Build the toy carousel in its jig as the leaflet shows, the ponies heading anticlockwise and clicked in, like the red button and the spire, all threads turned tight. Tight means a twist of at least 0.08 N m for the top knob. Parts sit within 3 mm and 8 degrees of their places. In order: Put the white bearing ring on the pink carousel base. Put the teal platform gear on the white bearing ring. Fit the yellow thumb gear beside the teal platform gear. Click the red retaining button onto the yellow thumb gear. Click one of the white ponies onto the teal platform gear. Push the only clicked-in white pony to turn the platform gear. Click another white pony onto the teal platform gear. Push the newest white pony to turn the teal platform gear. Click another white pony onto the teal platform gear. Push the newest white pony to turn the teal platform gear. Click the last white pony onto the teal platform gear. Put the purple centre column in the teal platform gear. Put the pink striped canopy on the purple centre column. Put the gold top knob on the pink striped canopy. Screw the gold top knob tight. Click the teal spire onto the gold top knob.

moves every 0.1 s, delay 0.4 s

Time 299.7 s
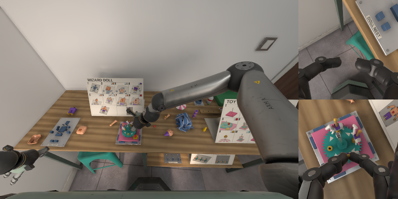C546 R474641326453585525537493593000t500491644i523586642m500508646r477578645e575547315 L349652279463589526557500582020t500520629i523397629m500482630r477397629e364566190 E500546

hold
Rt500503499m500495498
Rt500501500i500499501m500499500
Rt500499500m500501500
hold
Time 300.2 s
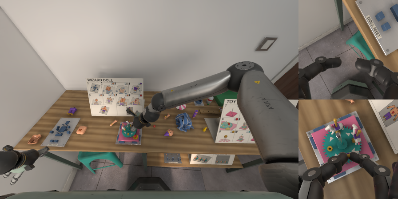C546 R474641326453585525537493593000t500491644i523592638m500508646r477585641e575547315 L349652279463589526557500582020t500520629i523397629m500482630r477397629e364566190 E500546

R501500499t500499500m500501500
Rt500498500
Rt500496500m500503500
Rt500492500i500504497m500507500r500506496
Ri500507494m500506500r500511492
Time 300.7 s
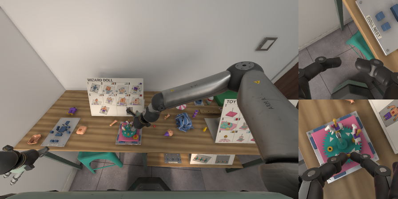C546 R474641326453585525537493593003t500490645i523591639m500510647r477585642e575547315 L349652279463589526557500582020t500520629i523397629m500482630r477397629e364566190 E500546

Rr500513491
Ri500508493r500510493
Rr500507495
R501498499i500505496r500504497
R501493499r500502498
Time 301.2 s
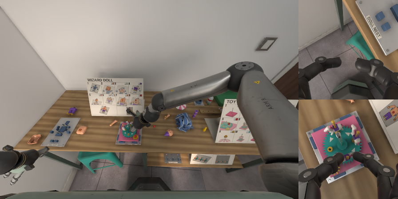C546 R474641326453585525537493593016t500483645i523596635m500516647r477595635e575547315 L349652279463589526557500582020t500520629i523397629m500482630r477397629e364566190 E500546

R501489499
R501489499r500501499
R501492499r500503497
R501495499
hold
